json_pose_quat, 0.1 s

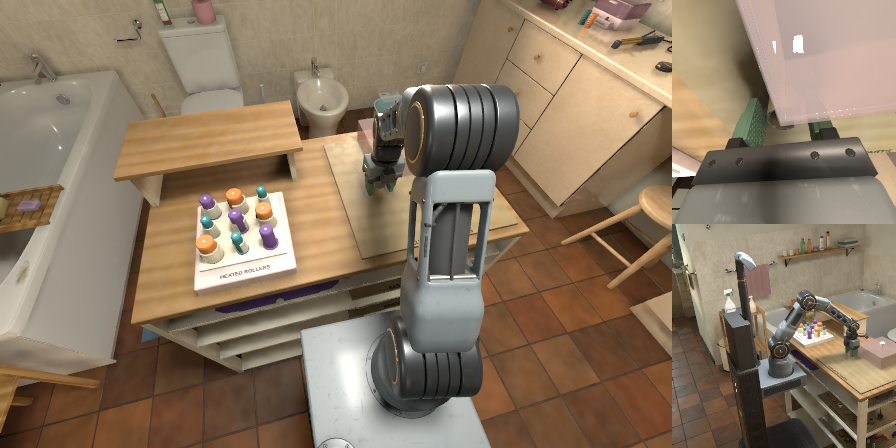R 511 -78 38, 0 0 -100, 3 -100 0, 49. Base. Camera 11 152 620, 56 -12 -82, -20 -98 0
{"arm": {"position": [0.511, -0.078, 0.038], "rotation": [0.002, -1.000, -0.014, 0.001], "gripper": 0.049}, "base": [0.000, 0.000, 0.000]}

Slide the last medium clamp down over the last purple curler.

{"arm": {"position": [0.511, -0.078, 0.037], "gripper": 0.009}}
